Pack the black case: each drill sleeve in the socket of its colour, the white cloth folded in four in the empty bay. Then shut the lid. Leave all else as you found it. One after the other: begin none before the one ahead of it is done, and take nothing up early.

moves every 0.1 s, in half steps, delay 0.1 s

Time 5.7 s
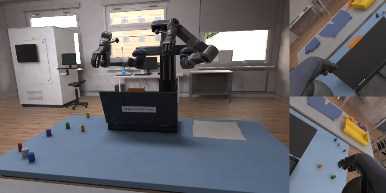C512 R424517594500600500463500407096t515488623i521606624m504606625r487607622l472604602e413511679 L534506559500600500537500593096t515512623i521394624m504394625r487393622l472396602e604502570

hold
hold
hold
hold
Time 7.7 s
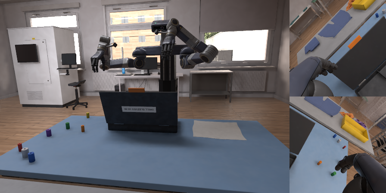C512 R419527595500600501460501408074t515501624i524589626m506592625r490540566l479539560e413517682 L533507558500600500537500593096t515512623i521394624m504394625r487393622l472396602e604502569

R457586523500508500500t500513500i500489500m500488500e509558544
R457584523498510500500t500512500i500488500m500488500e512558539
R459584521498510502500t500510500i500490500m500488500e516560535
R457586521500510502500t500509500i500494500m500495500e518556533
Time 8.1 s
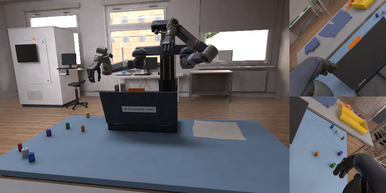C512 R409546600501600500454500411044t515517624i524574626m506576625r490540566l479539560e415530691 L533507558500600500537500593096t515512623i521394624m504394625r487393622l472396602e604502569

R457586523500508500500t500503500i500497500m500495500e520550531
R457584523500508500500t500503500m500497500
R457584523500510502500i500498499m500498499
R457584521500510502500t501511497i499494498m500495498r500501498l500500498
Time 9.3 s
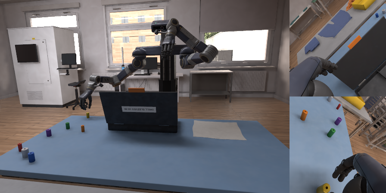C512 R386598610500600500440500420029t515525624i523568625m506569625r490540566l478539560e430559703 L533507558500600500537500593096t515512623i521394624m504394625r487393622l472396602e604502569

hold
hold
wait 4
R502496502
hold
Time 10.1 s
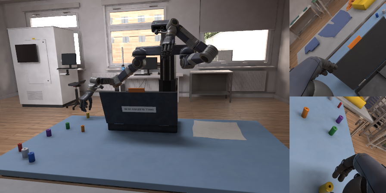C512 R386600610500600500440500420029t515525624i523568625m506569625r490540566l478539560e431561703 L533507558500600500537500593096t515512623i521394624m504394625r487393622l472396602e604502569

R502496502
hold
hold
R502518498
R502538496500502500500t500504500i500496500m500496500e504510492
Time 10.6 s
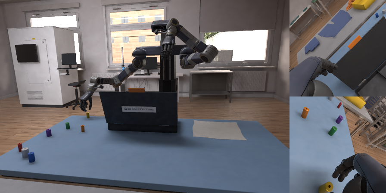C512 R386600610500600500440500420029t515525624i523568625m506569625r490540566l478539560e431561703 L533506558500600500537500593096t515512623i521394624m504394625r487393622l472396602e604502569

R502546496t500505500i500495500
R502540500i500495500m500495500
R502524502t500504500i500495500m500495500
Rt500503500i500495500m500495500
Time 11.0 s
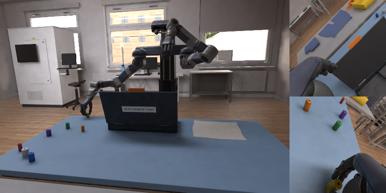C512 R386610610500600500440500420020t515529624i523563625m506564625r490540566l478539560e433564702 L533507558500600500537500593096t515512623i521394624m504394625r487393622l472396602e604502569

Rt500499500i500499500m500495500
Rt500498500m500495500
Rt501504499i500497499m500499499
Rt501511498i500494499m500499499r500500498l501500498
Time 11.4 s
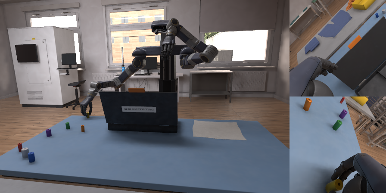C512 R386610610500600500440500420018t515528624i523562626m506559626r490540566l478539560e434564702 L533506558500600500537500593096t515512623i521394624m504394625r487393622l472396602e604502569

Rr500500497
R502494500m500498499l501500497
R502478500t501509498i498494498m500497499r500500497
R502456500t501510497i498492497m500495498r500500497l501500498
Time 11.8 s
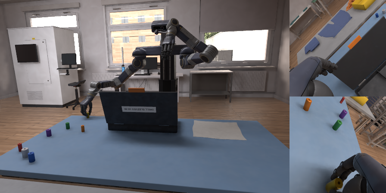C512 R386609610500600500440500420015t515531624i525561626m506561625r490540563l479540557e434564702 L533507558500600500537500593096t515512623i521394624m504394625r487393622l472396602e604502569

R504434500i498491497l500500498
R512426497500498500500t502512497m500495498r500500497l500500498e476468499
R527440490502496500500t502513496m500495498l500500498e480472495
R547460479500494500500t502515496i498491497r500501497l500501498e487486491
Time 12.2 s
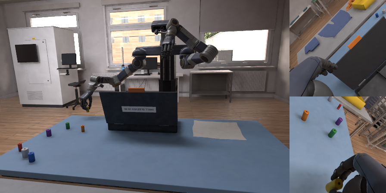C512 R388596609500600500440500420015t515531624i524561626m506560625r490540560l479540555e430559703 L533506558500600500537500593096t515512623i521394624m504394625r487393622l472396602e604502569

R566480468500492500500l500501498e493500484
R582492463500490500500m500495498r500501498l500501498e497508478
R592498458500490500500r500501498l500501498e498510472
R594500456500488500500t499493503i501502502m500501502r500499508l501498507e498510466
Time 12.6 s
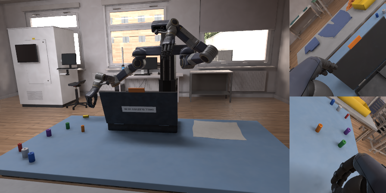C512 R403592602500600500446500416000t516543621i522553623m506554623r490541557l478541552e429559700 L533507558500600500537500593096t515512623i521394624m504394625r487393622l472396602e604502569

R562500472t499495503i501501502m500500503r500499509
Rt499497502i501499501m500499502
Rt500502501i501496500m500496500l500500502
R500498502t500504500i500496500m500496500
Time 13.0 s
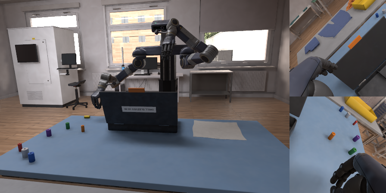C512 R413593596500600500449500414000t515538624i523554625m506554625r490540566l479539559e429560696 L533507558500600500537500593096t515512623i521394624m504394625r487393622l472396602e604502569

Rt500500501i501502501m500496499
Rt499486503i501519504m499491490
Rt500473503i500536503m499487472
Rt500455499i493544499m500492458
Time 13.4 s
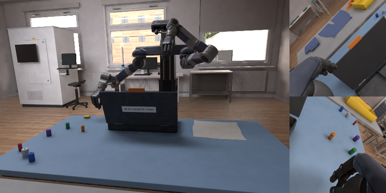C512 R413593596500600500449500414007t515533626i525563628m505545619r490540566l479539559e428560696 L533507558500600500537500593096t515512623i521394624m504394625r487393622l472396602e604502569

Rt501463497i491533495m501502462
Rt500474495i492520495
hold
Rm500501498
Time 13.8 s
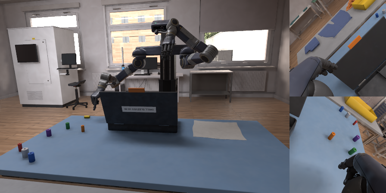C512 R413593596500600500449500414067t515491624i516601625m506543575r490540566l479539559e428560696 L533507558500600500537500593096t515512623i521394624m504394625r487393622l472396602e604502569

hold
R498498504500498500500t500511501i499494501
R486496507498492494500t500518502i499488501
R469494512497486488500t500516501i500488500
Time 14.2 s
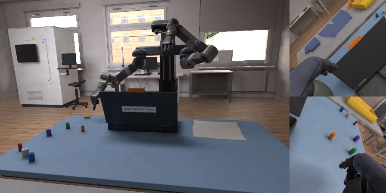C512 R412592597500600500451500413063t515494624i515599626m506544574r490540566l479539559e428560696 L533507558500600500537500593096t515512623i521394624m504394625r487393622l472396602e604502569

R449492519495478484500t500514500i500493499
R437490524493472478500t500512500i500491499
R433488526493470476500t500513500i500487500
R433486524493470476500t500510500i500488500
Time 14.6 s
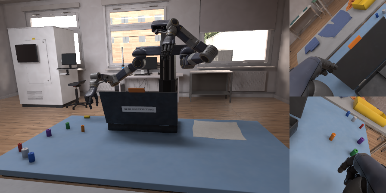C512 R401591601515599498467503406038t515513624i515586625m506544574r490540566l479539559e427557699 L533506558500600500537500593096t515512623i521394624m504394625r487393622l472396602e604502569

R435488522493470478500t500502500i500489500
R439492522493472478500t500501500i500495500
R447506519495476482500t500501500i500496500
R459526515495480486500t500503500i500498500
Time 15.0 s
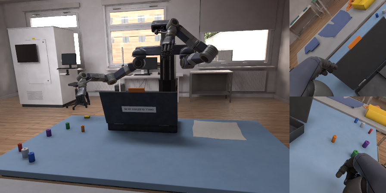C512 R388589605532595497488501401026t515518624i515574625m506544574r490540566l479539559e423552692 L533507558500600500537500593096t515512623i521394624m504394625r487393622l472396602e604502569

R477552509498488492500i500495500m500500499e493494458
R490570507500494496500t501500500i500499500m501500500e504508472
R498568504t500501500m500500501e509516479
R502552502m500500501e509516485
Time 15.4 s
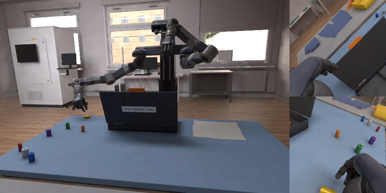C512 R383601607538593499496500400022t515521624i515572625m507544574r490540566l479539559e421551683 L533507558500600500537500593096t515512623i521394624m504394625r487393622l472396602e604502569

R502526502e506506494
hold
hold
hold
hold
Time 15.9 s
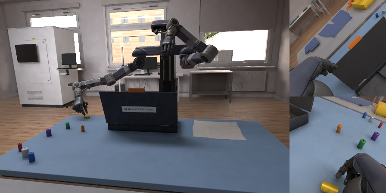C512 R383607607537593499496500400022t515521624i515573625m506543574r490540566l479539559e422553682 L533506558500600500537500593096t515512623i521394624m504394625r487393622l472396602e604502569

hold
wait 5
R504512500
R504526500498500500500t500504500i500496500
R504532500t500505500i500495500
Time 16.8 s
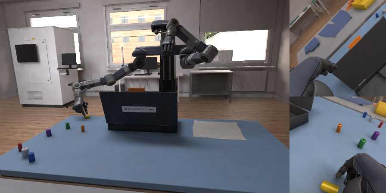C512 R383609607537593499496500400022t515521624i515572625m506543574r490540566l479539559e422553681 L533506558500600500537500593096t515512623i521394624m504394625r487393622l472396602e604502569

R504528500t500505500i500495500
R504516500t500505500i500495500
R502504502t500504500i500495500
R502498502t500504500i500495500
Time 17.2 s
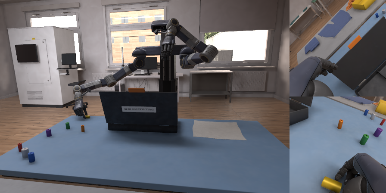C512 R383614607538593498496499400013t515527624i515566626m506543574r490540566l479539559e423555679 L533507558500600500537500593096t515512623i521394624m504394625r487393622l472396602e604502569

Rt500504500i500495500
Rt499500500i500494500
Rt500505499i500495499m500500499
Rt501510497i502490497m500500497r500500497l500501498
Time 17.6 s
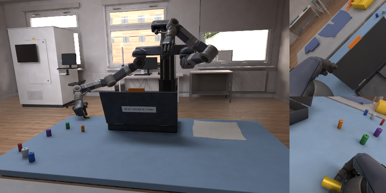C512 R383614607537593498496499400010t515529625i515562626m506543574r490540566l479539559e423555679 L533506558500600500537500593096t515512623i521394624m504394625r487393622l472396602e604502569

Rt501516495i502487495l501500497
Rm500500497r500500497l501500497
Rt501516495i502486495m500500497r500500497l501500497
Rt501515496m500500497r500500497
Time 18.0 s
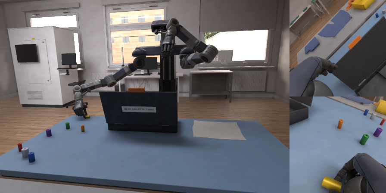C512 R383614607537593498496499400008t515531624i515562625m506544571r490540563l479539556e423555679 L533507558500600500537500593096t515512623i521394624m504394625r487393622l472396602e604502569

R502494500i502485495m500500497r500500497l500500498
R502480500m500500497r500500497l500500498
R502460502
R502436502t501513496i502487496m500500497r500501498l500501498
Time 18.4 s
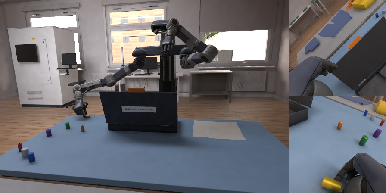C512 R383611607537593498496499400008t515531624i515562625m506544567r491540559l479539554e423555680 L533507558500600500537500593096t515512623i521394624m504394625r487393622l472396602e604502569

R504420502t501512497i502489497m500500497
R504430502t501513496i502487496m500500497r499501498e487474515
R502450502t501514496i502485495m500501498r499501499l500501499
R502474502t501515496m500501498
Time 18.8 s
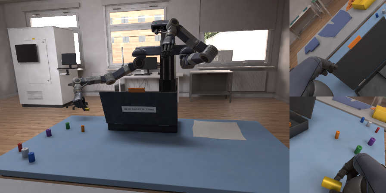C512 R383597607537593498496499400008t515531624i515562626m507544564r490541557l479540552e421551684 L533506558500600500537500593096t515512623i521394624m504394625r487393622l472396602e604502569

R504488500r500502499l500501499
hold
hold
R502498500498498506500
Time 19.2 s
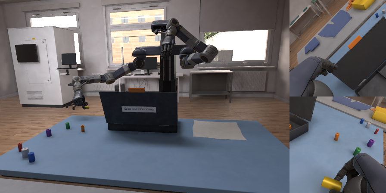C512 R383595607537593498496499400008t515531624i515562626m507545562r490543556l478541551e420549685 L533507558500600500537500593096t515512623i521394624m504394625r487393622l472396602e604502569

R504498498497496516500
R506498496496494526500
R508498494494494532500
R507498492492492535500
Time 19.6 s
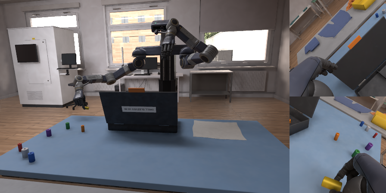C512 R383595606524597497500497400008t515531624i515562626m507545562r490543556l478541551e421551688 L533507558500600500537500593096t515512623i521394624m504394625r487393622l472396602e604502569

R507500492492490535500
R506500492494492536500
R506500492494492536500e514514525
R507498492492492537500e516514525
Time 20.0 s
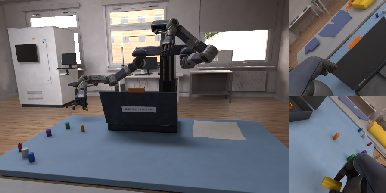C512 R383596604497600493508493401008t515531624i515562626m507545562r490543556l478541551e425555693 L533507558500600500537500593096t515512623i521394624m504394625r487393622l472396602e604502569

R508500494492492537500e517518523
R508500494492490537500
R508502494492490535500
R506502492492492535500
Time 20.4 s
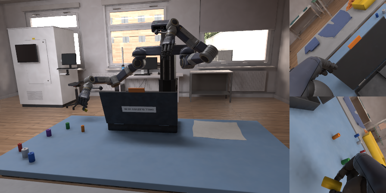C512 R383596601471595486517491402008t515531624i515562626m507545562r490543556l478541551e429559699 L533507558500600500537500593096t515512623i521394624m504394625r487393622l472396602e604502569

R506502492494492536500
R506502494494492536500
R508502494492492537500
R506504494492490537500
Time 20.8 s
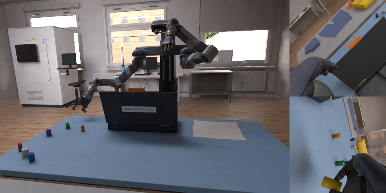C512 R383596599448583479525492404008t515531624i515562626m507545562r490543556l478541551e434565702 L533507558500600500537500593096t515512623i521394624m504394625r487393622l472396602e604502569

R506504494494490536500e525520511
R504504494494492534500
R504504494492492535500
R504504494492492535500
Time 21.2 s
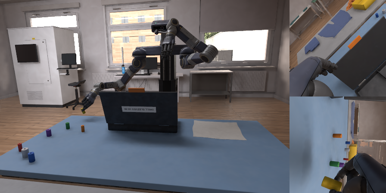C512 R383597597430565472533495406008t515531624i515562626m507545562r490543556l478541551e440570705 L533506558500600500537500593096t515512623i521394624m504394625r487393622l472396602e604502569

R504506494494492532500
R504516496496494526500
R502528496495496520500
R500540500
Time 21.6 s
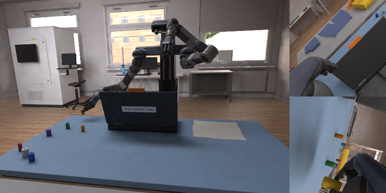C512 R383599595419547465539499408008t515531624i515562626m507545562r490543556l478541551e446574706 L533507558500600500537500593096t515512623i521394624m504394625r487393622l472396602e604502569

R502548502500498504500t502510497i502489497
R502542502t501507498i501492498
R502530500m500500501r500500501l500500501
R502516502i501492498m500500502
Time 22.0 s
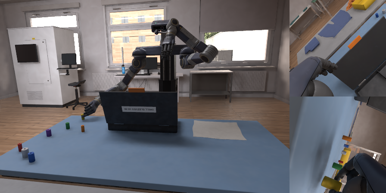C512 R383609595418544464540500408009t516530624i515562626m507545562r490543556l478541551e445573707 L533507558500600500537500593096t515512623i521394624m504394625r487393622l472396602e604502569

hold
Rt501510498i501490497
Rt501511497i502488496m500500499r500500499
Rt501513496i502486495l500500499
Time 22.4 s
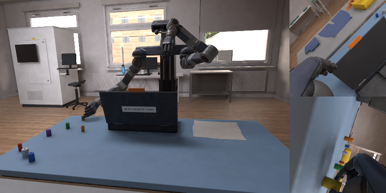C512 R383610595418544464540500408009t515531625i515562626m507545564r490543557l478541552e445573707 L533506558500600500537500593096t515512623i521394624m504394625r487393622l472396602e604502569

R498500500t502514496i503485495
Rt501512497i502488497
Rt500504499i500496499l500500501
Rt500499500i499501500
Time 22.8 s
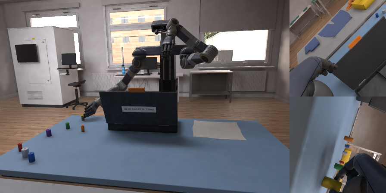C512 R382610595418544464540500408008t515531624i516562626m507545563r490543556l478541551e444572706 L533507558500600500537500593096t515512623i521394624m504394625r487393622l472396602e604502569

Rt500498500i500502500
Rt500497500i500503500
Rt500496500i500504500
Rt501491500i500509500m500498504r500499502l501498503
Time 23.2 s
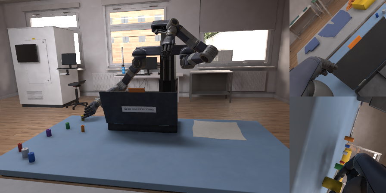C512 R382610595418544464540500408013t515528625i515565626m507545563r490543556l478541552e444572706 L533507558500600500537500593096t515512623i521394624m504394625r487393622l472396602e604502569

Rt501493500m500499507r500498506l501499503
Rt500495500m500498508r500498505l501498504
Rm500500506l501498503
Rm499500504r500500502l501499503
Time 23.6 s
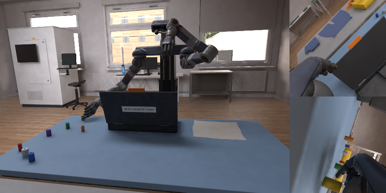C512 R382610595418544464540500408023t515520625i515573626m507543571r490540561l478539556e444572706 L533506558500600500537500593096t515512623i521394624m504394625r487393622l472396602e604502569

Rr500500502
R502496502m500501502r500500502
R512484505r500500502l500500502
R523468511500500498500r500500502
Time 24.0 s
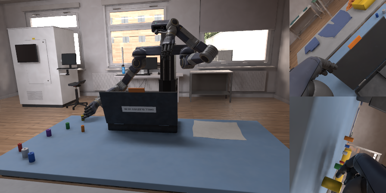C512 R383609595418544464540500408024t515520625i515574626m506543574r490540564l479539558e444572706 L533507558500600500537500593096t515512623i521394624m504394625r487393622l472396602e604502569

R527456512500500496500r500500502
R525452513500502494500
R514462507503504488500t500501500
R502476502505506480500
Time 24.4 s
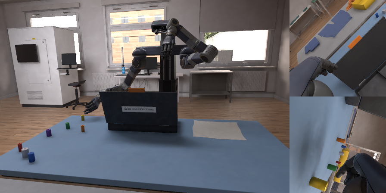C512 R388601597419547465539499408025t515520625i515574626m507544574r490540566l479539560e451576708 L533506558500600500537500593096t515512623i521394624m504394625r487393622l472396602e604502569

R494484498506508472500
R492482496508510467500
R492482494510510465500
R492482496508510465500
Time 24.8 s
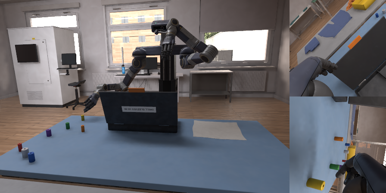C512 R387598597430566473533496406024t515520625i515574626m507544574r490540566l479539560e446575704 L533507558500600500537500593096t515512623i521394624m504394625r487393622l472396602e604502569

R490480497508510465500
R490480497508510465500
R490482495508510467500
R490482495508510467500
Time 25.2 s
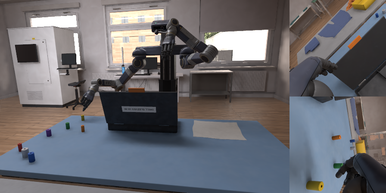C512 R385595596448583482524495403024t515521625i515574626m507544574r490540566l479539560e436568699 L533507558500600500537500593096t515512623i521394624m504394625r487393622l472396602e604502569

R490482497508510465500
R490482497510510465500
R490482497508510465500
R490484497508510465500
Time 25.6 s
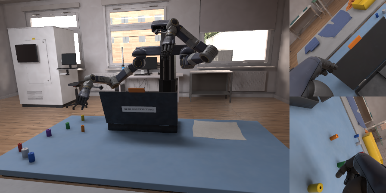C512 R383592595470595492515496401024t515521625i515574626m507544574r490540566l479539560e428561692 L533507558500600500537500593096t515512623i521394624m504394625r487393622l472396602e604502569

R490484497508510467500
R490484497508508469500
R492488496506506474500
R496490498505506482500
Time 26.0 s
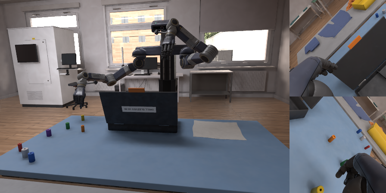C512 R381589595494600498508499400024t515521625i515574626m507544574r490540566l479539560e422553685 L533507558500600500537500593096t515512623i521394624m504394625r487393622l472396602e604502569

R498494500502504492500
hold
R502498502500500500500
hold
hold
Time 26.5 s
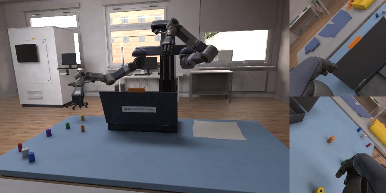C512 R381588595500600500506500400024t515521625i515574626m507544574r490540566l479539560e421551681 L533506558500600500537500593096t515512623i521394624m504394625r487393622l472396602e604502569

Rt500496500i500504500m499500504
Rt500487501i502514501m499502520
Rt500476500i505525500m498523541
Rt500473499i506525499m498555545
Rt500479497i506515498m501554528
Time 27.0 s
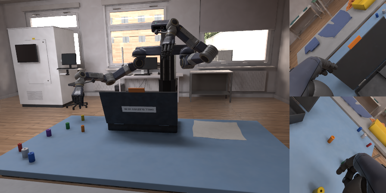C512 R381588595500600500506500400045t515508626i517588627m505547597r490540566l479539560e421551681 L533506558500600500537500593096t515512623i521394624m504394625r487393622l472396602e604502569

Rt500489498i504508498m502537508
Rm502517500
hold
hold
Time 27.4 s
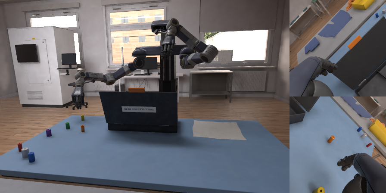C512 R381588595500600500506500400096t515488623i523605624m506602625r490540566l479539560e421551681 L533507558500600500537500593096t515512623i521394624m504394625r487393622l472396602e604502569

R502500502500504500500t500507501i500489501m500490500
R502502500500510500500t500512501i500485501m500488500
R504508500500518500500t500514501i500486500m500488500
R504510502500526500500t500513500i500489500m500488500
